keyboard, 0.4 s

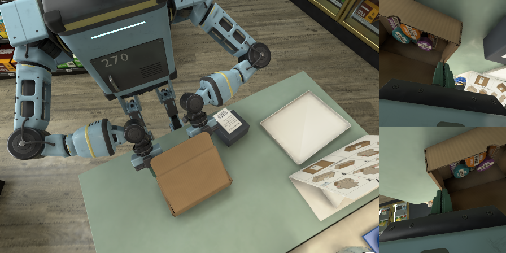R -171 795 210, 30 76 -57, 91 -5 40, 2. L 30 793 318, 32 76 -57, 83 6 55, 3. Base. Camera 1703, -6 88 47, 100 7 0

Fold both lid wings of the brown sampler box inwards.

R> x2 L> a1 r1 w2 z17
